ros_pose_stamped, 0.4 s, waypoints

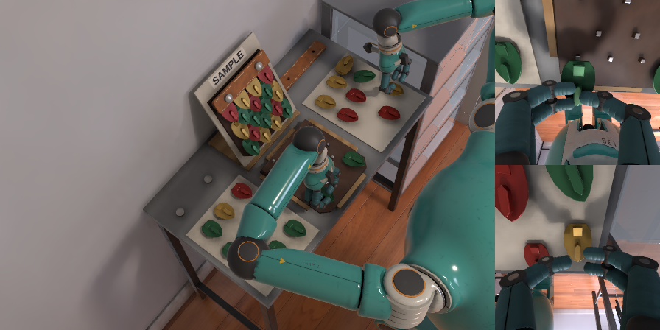R 387 -356 45, -23 1 -97, -4 -100 0, 15, tips 0 -16 130, 12 15 130, -12 15 131. L 380 39 53, -24 2 -97, -11 -99 1, 4, tips 0 11 129, 12 -11 130, -12 -11 130. Base. Camera 72 649 1546, 32 -35 -88, -84 -54 -9
right_pose: {position: {x: 0.3872, y: -0.3563, z: 0.0446}, orientation: {x: -0.993, y: 0.018, z: 0.115, w: 0.004}}
right_gripper: {position: 0.0145}
right_thumb: {thumb_x: 0.0000, thumb_y: -0.0163, thumb_z: 0.1297}
right_index: {index_x: 0.0115, index_y: 0.0154, index_z: 0.1304}
right_middle: {middle_x: -0.0115, middle_y: 0.0154, middle_z: 0.1306}
left_pose: {position: {x: 0.3802, y: 0.0388, z: 0.0526}, orientation: {x: -0.991, y: 0.056, z: 0.119, w: 0.003}}
left_gripper: {position: 0.0045}
left_thumb: {thumb_x: 0.0000, thumb_y: 0.0109, thumb_z: 0.1285}
left_index: {index_x: 0.0115, index_y: -0.0107, index_z: 0.1301}
left_middle: {middle_x: -0.0115, middle_y: -0.0107, middle_z: 0.1300}
base: {forward: 0.0000, left: 0.0000, turn_left: 0.000}

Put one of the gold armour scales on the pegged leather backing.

right_pose: {position: {x: 0.3823, y: -0.3567, z: 0.0284}, orientation: {x: -0.992, y: 0.045, z: 0.121, w: 0.007}}
right_gripper: {position: 0.0143}
right_thumb: {thumb_x: 0.0000, thumb_y: -0.0162, thumb_z: 0.1297}
right_index: {index_x: 0.0115, index_y: 0.0153, index_z: 0.1303}
right_middle: {middle_x: -0.0115, middle_y: 0.0149, middle_z: 0.1305}
left_pose: {position: {x: 0.3822, y: 0.0391, z: 0.0302}, orientation: {x: -0.992, y: 0.047, z: 0.119, w: 0.009}}
left_gripper: {position: 0.0000}
left_thumb: {thumb_x: 0.0000, thumb_y: -0.0008, thumb_z: 0.1212}
left_index: {index_x: 0.0115, index_y: -0.0002, index_z: 0.1244}
left_middle: {middle_x: -0.0115, middle_y: -0.0002, middle_z: 0.1242}
